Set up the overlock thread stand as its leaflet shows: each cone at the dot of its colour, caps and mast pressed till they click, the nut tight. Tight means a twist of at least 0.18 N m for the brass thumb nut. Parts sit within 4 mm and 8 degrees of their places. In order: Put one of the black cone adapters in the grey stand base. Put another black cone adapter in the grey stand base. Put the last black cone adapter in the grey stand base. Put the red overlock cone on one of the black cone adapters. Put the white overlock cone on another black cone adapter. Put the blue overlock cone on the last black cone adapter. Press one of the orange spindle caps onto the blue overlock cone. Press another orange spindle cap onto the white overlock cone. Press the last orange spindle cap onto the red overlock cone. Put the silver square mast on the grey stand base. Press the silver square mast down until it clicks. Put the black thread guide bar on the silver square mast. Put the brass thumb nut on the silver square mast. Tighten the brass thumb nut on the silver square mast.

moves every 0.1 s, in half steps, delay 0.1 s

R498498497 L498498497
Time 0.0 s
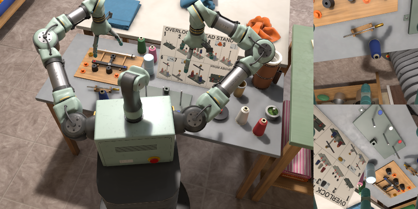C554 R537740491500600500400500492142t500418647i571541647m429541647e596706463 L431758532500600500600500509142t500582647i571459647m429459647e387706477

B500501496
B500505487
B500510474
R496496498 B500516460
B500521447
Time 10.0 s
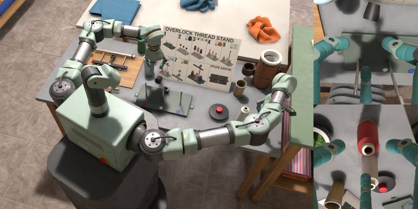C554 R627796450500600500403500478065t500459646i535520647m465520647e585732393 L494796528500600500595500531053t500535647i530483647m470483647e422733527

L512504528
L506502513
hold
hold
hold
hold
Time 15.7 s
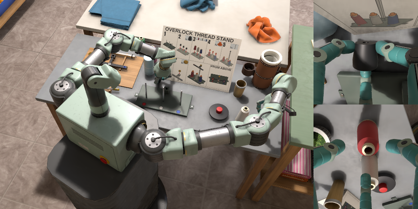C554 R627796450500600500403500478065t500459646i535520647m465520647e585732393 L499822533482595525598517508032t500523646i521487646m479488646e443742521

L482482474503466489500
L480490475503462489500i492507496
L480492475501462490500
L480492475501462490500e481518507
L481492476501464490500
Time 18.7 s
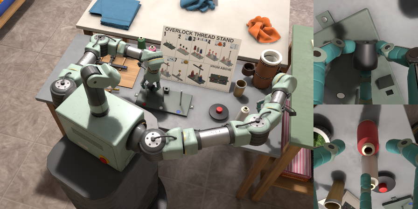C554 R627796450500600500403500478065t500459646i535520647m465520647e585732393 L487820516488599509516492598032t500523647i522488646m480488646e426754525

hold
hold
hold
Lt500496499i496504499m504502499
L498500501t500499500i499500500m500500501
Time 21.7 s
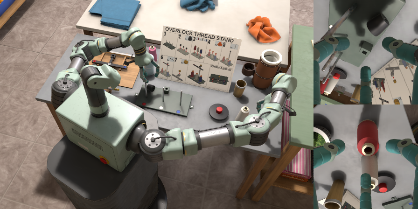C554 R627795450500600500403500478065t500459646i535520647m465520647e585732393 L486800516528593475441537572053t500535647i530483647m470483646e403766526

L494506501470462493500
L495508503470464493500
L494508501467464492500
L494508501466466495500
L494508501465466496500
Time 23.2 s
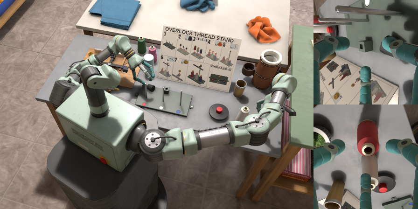C554 R627796450500600500403500478065t500459646i535520647m465520647e585733393 L485806517562557447424560475053t500535647i530483647m470483646e392792512

L496512500457480503500
L496514500459482502500e510532475
L496522500469486503500
L497528499479492501500
L497524499489496502500
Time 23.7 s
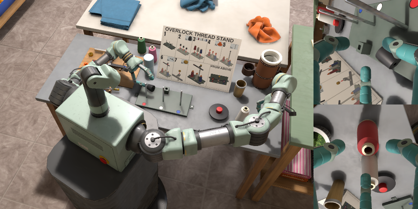C554 R627795450500600500403500478065t500459646i535520647m465520647e585732393 L485809517569543441427547450053t500535647i530483647m470483646e393799507

L497514499496498500500
L497502499
hold
hold
L498506501502494499500
L500516504500490500500
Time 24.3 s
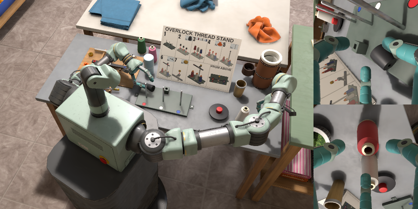C554 R627795450500600500403500478065t500459646i535520647m465520647e585732393 L485812517569541441428545447053t500535647i530483647m470483646e393801505

L500532504500490500500
L502540503500492500500
L500542500
L499538498
L497524499
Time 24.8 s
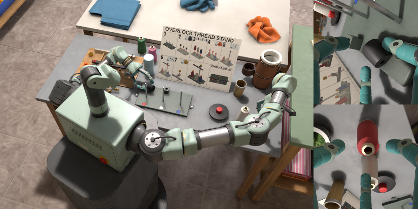C554 R627795450500600500403500478065t500459646i535520647m465520647e585732393 L486818518572541445431545444053t500535647i530483647m470483646e392804502

hold
L497502499
hold
hold
Lt500495500i495502500m504502500
hold
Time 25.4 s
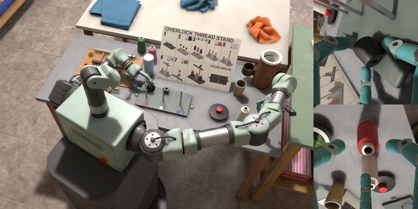C554 R627795450500600500403500478065t500459646i535520647m465520647e585732393 L486821518573541445431545443052t500534646i530483647m470483646e392804502

Lt500495500i495503500m504502500
Lt500495500i496503500m504502500
Lt500495500i496503500m504502500
Lt500495500i495503500m504502500
Lt500495500i495503500m504502500
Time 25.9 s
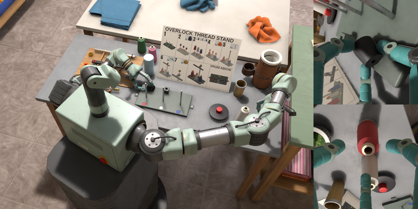C554 R627796450500600500403500478065t500459646i535520647m465520647e585733393 L486822518573541445431545443037t500526646i523487647m476486646e392804502

Lt500495500i495503500m504503500
Lt500501500i495503500m499500500
Li495503500
Lt500496499i497502499m504503499
Lt500491498i493504496m509506497
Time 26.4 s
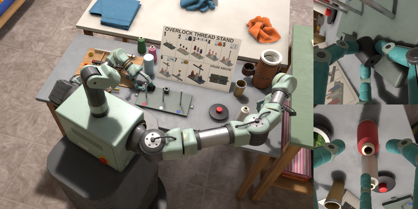C554 R627795450500600500403500478065t500459646i535520647m465520647e585732393 L486822518573541445431545443031t500524647i518490647m477486647e392804502

L499486498502500499500t500492498
L499466498t500493497i492504496m509506496
L498448497510504494500t500492497m509507496
L497438495522510489500t500491496m511509495
L495442491533514485500t500491496m512510494
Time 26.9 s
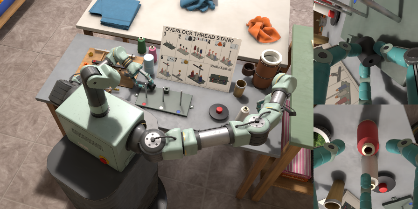C554 R627796450500600500403500478065t500459646i535520647m465520647e585733393 L486817518573542445431548445025t500521647i513493645m479486647e392804502

L495450491538518482500t500490496i495503498
L494460490540520481500
L494462490540520481500
L494464490541520482500e496486512
L494464490541520482500i495502498m511511494
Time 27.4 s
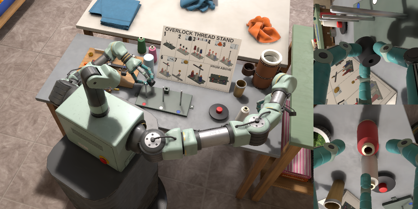C554 R627795450500600500403500478065t500459646i535520647m465520647e585732393 L485807516571547448434569471024t500521646i513493645m480486647e389800506

L494464490541522482500
L494464490541522482500
L494464490542524484500
L494466490540524485500m512512494
L494466490540524485500m512512493
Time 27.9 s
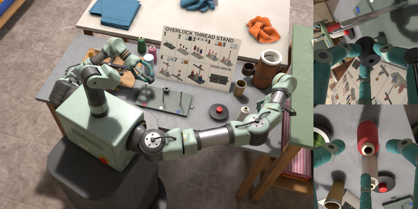C554 R627795450500600500403500478065t500459646i535520647m465520647e585733393 L484800514570554452441581504024t500521646i513493645m480487647e387796508

L494466490540524485500t500489495m512513493
L494464490540524485500
L494464490540526485500
L494468490538526486500t500488495i495503498m513513492
L494474490538526486500
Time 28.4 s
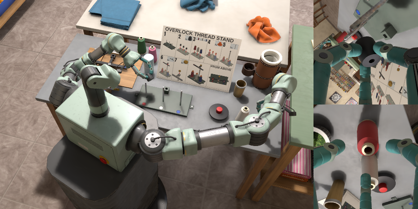C554 R627795450500600500403500478065t500459646i535520647m465520647e585733393 L483794512567560457454580538024t500521646i513493645m479487647e386790512

L494478490538526486500m514514492
L494482490538528486500t500487494i494503497
L494484490539528488500m514515491
L494486490538528489500
L495488489538528489500m515515491
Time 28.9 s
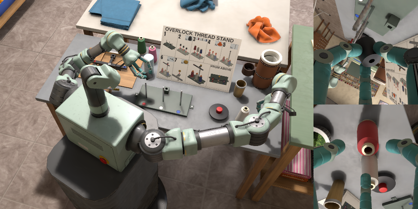C554 R627795450500600500403500478065t500459646i535520647m465520647e585733393 L482790511565565461472569567024t500521646i513493645m480487646e384785515

L494490490538530489500
L494492490538530489500t500486493
L494492490538530489500i493503497
L494494490536530490500m515516490
L494494490537532492500i494503497
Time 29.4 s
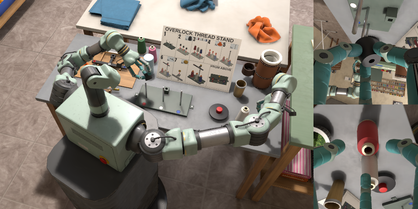C554 R627795450500600500403500478065t500459646i535520647m465520647e585733393 L481789509563570466493548587024t500521646i513493645m480487646e383781517

L494496490537532492500
L494496490537532492500
L494496490535532493500
L494494490535532493500
L495494489535534493500
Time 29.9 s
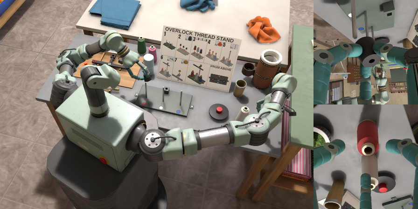C554 R627795450500600500403500478065t500459646i535520647m465520647e585733393 L480788507560575471518523596024t500521646i513493645m479487646e382776519

L495496489536534494500
L495496489536534494500
L494496490535534495500
L494496490535534495500t499486494i495503498
L494494490533534496500
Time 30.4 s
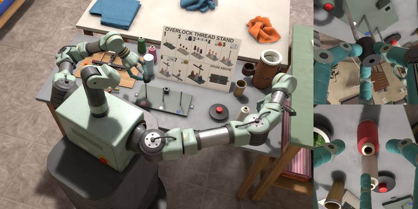C554 R627796450500600500403500478065t500459646i535520647m465520647e585733393 L480788505557579477542497591024t500521646i513493645m479487646e383772521

L494496490533534496500
L495496491533534496500
L495496491528532497500
L496496493522526498500
L495496496513516499500
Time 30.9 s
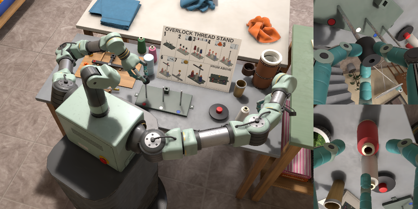C554 R627795450500600500403500478065t500459646i535520647m465520647e585733393 L479788503553583482562476575024t500521646i513493645m480487646e383767523

hold
hold
hold
L499482498500500500500
L499470498501500502500
L501466497505500511500t499485493i496502498
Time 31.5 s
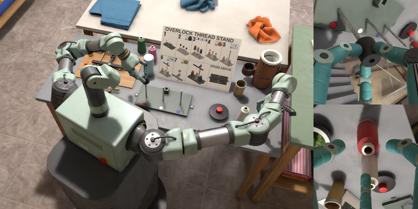C554 R627795450500600500403500478065t500459646i535520647m465520647e585733393 L479787503553583483566473570024t500521646i513493645m480487646e384765524

L502476499505500520500
L503496498506500529500
L504512500506500529500
L503518498507500526500
L502516499504500518500
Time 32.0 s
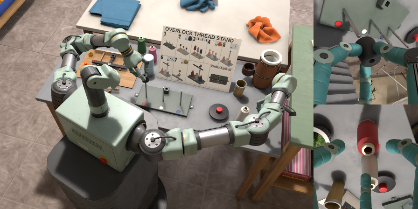C554 R627796450500600500403500478065t500459646i535520647m465520647e585733393 L479785503540590486569480570024t500521646i513493645m480487646e392757527

L499508498505500511500
hold
hold
hold
L497500499
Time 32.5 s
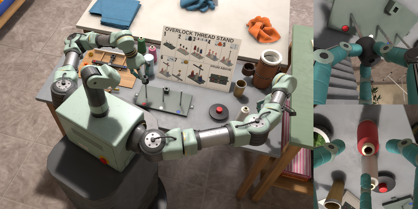C554 R627795450500600500403500478065t500459646i535520647m465520647e585733393 L479787503532594488571484569024t500521646i513493645m480487646e397755528

L497504499499500498500
L497510499
L497512499
L497512499
L497512499
L497512499
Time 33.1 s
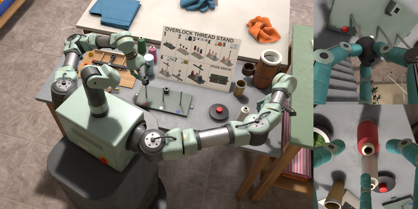C554 R627795450500600500403500478065t500459646i535520647m465520647e585733393 L480789503533594488570484569024t500521646i513493645m480487646e396756528

L497512499
L497510499
hold
hold
hold
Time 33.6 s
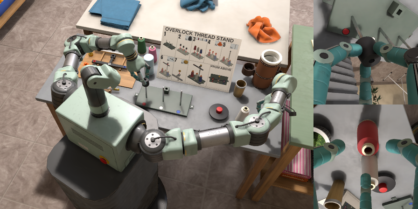C554 R627796450500600500403500478065t500459646i535520647m465520647e585733393 L480792503533594488570484569024t500521646i513493645m480487646e396758527

L497516499
L497536499
L497566499e490550487
L497584499
L497598499
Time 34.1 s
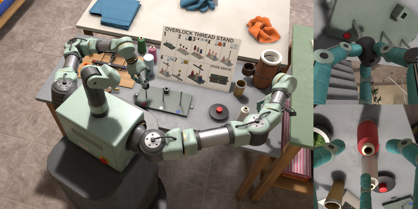C554 R627795450500600500403500478065t500459646i535520647m465520647e585733393 L480799503533594488571484569024t500521646i513493645m479487646e395761527

L497598499
L497582499
L497564499
L497544499
L497530499
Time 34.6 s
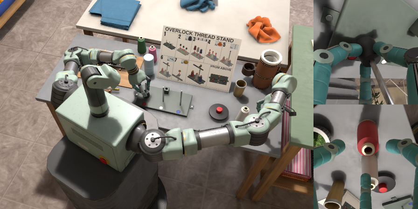C554 R627796450500600500403500478065t500459646i535520647m465520647e585733393 L480817503533594488570485569024t500521646i513493645m479487646e392773523

L497516499
L497506499
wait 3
L497498499t500493497i498501499m508508496
Lt500499500i499500500m501500500
L497500499t500502500i501499500m499499500
L497496499t500503500i503498500m498499500
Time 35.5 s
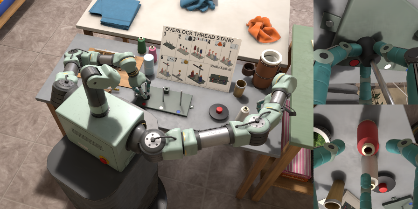C554 R627796450500600500403500478065t500459646i535520647m465520647e585733393 L479821503533594488570484569025t500522647i513492645m479486647e391775521

L497482499t500504500i504498500m497499500
L497458499t500508500i511494501m493497500
L499426498t500507500i512493501m493497500
L499400498m497499500
L499380498t500502500
